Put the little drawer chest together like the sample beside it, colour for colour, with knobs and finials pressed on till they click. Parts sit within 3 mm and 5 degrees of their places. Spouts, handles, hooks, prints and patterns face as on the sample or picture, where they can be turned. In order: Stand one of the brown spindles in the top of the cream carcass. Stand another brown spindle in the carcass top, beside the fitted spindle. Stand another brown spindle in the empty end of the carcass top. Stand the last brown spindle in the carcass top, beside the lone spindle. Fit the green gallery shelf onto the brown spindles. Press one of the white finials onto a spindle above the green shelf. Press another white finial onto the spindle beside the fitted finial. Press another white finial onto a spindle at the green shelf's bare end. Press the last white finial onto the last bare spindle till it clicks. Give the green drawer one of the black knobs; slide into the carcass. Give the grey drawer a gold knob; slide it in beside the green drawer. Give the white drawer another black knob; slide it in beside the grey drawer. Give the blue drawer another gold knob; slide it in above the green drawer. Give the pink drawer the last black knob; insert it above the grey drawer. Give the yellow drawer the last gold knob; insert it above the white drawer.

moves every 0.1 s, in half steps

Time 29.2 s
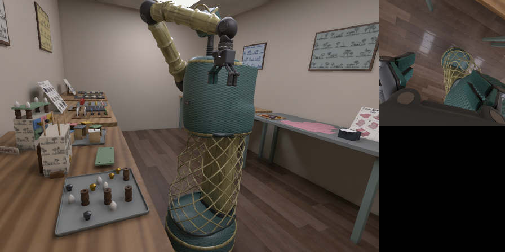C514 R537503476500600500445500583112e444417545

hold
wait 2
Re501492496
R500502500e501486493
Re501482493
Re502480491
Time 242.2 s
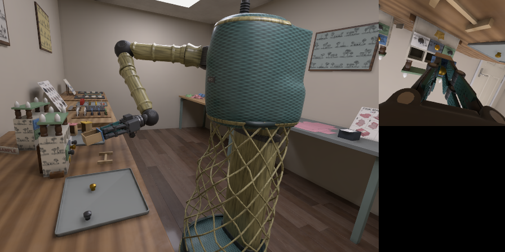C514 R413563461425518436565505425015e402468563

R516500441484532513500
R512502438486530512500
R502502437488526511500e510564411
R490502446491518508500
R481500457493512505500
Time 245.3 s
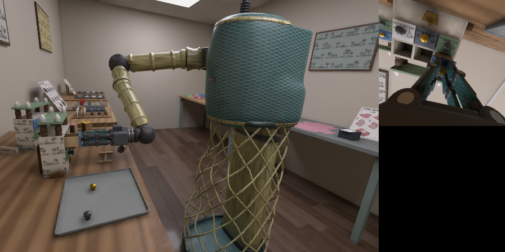C514 R403563439409501459541500409015e403487539

R459500480
R459498480
R465498483
R474498487
R483498492
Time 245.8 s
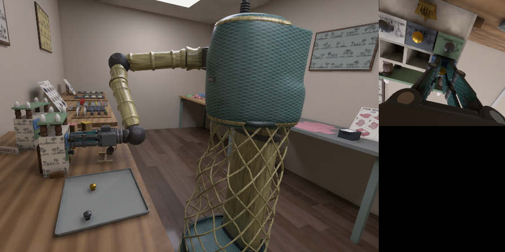C514 R393563434409501459541500409015e403486538

R494498495
hold
hold
R494498495500500500519
hold
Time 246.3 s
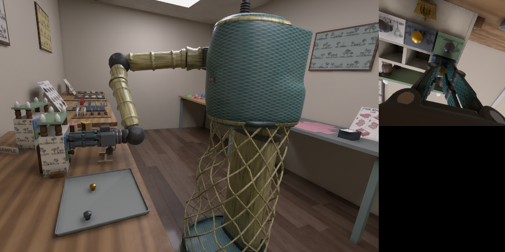C514 R393563434409501459541500409019e403486538

hold
hold
R502500501
hold
R506500502
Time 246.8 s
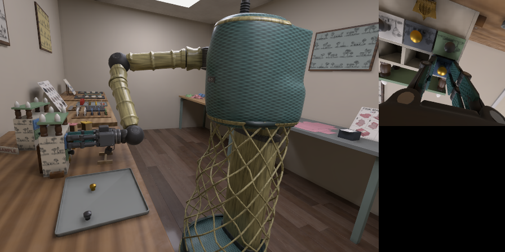C514 R392563434409501459541500409034e403485538

R513500506e501496493
R525500507500498500500e501496493
R539500506501494498500e500500500
R548500498505486497500e500494500
R551502484508474496500e497476500
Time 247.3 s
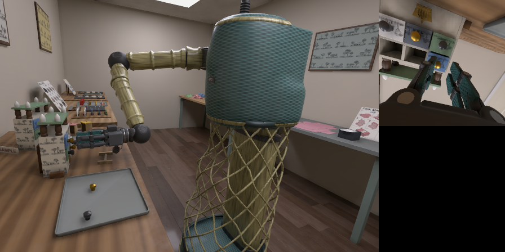C514 R401563434412503452548502412034e403484538

R544502471511464493500e497460500
R535506459513458490500e495446506
R527504453513452490500e495440503
R522506451513450490500
R518506448516450490500
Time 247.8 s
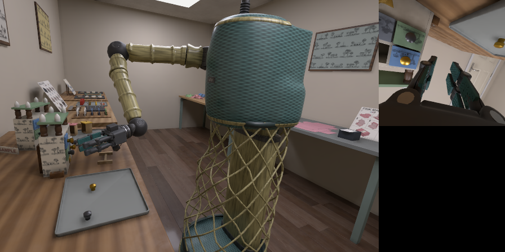C514 R410565422439517422579505439034e402471538

R518506448517448491500
R522508446518448494500
R522508443521450496500e507446475
R525508440524452499500e509448466
R527508437526452500500e510458462
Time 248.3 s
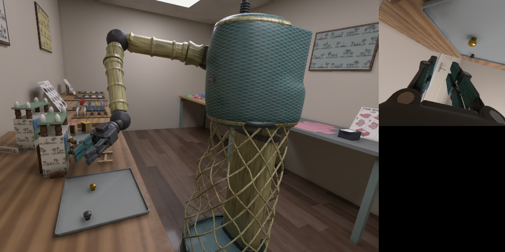C514 R416567406480534408598509482034e403457534

R530510437529454502500
R529506438531456507500
R529506438534460509500
R530504440536462513500
R531504445537466514500
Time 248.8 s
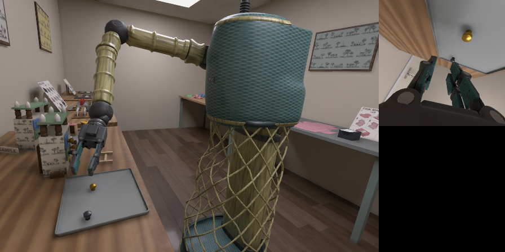C514 R424569390510561421596516524034e407449520

R528502448539468516500
R527500453540470517500
R528500456540472517500e537478419
R527498457541472520500e541482417
R524500460541474520500
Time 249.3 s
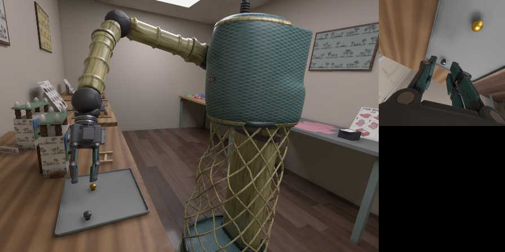C514 R431570377516587453582515556034e416444499

R524498460542474521500
R524500463542474521500
R523506462539474521500
R522514466535476520500e565516409
R520524472529478518500e558528421
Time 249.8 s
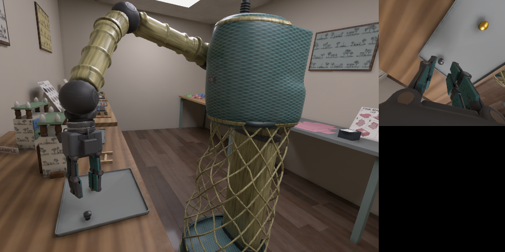C514 R437571368507599487565505575034e432443472

R513530480523482513500
R508530486515486510500
R505522491508492506500
R502514497
hold
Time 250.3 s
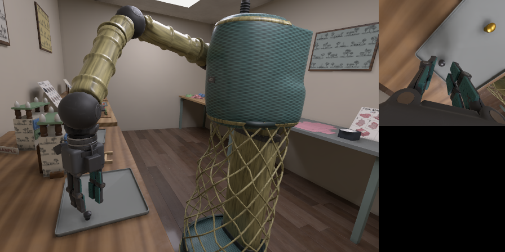C514 R439578364500600500557500582034e441450461

R499500502
hold
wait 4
R499500502
hold
hold
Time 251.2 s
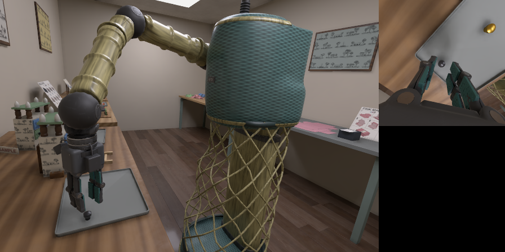C514 R438578365500600500557500582034e441450462

hold
R500512500
R498524499
R498534499
R498536499
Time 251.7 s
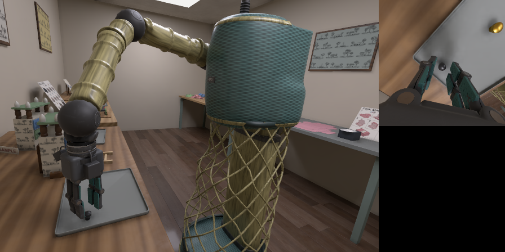C514 R438583364500600500557500582034e441453460

R502532501
R500522500e498520499
hold
hold
R502500501
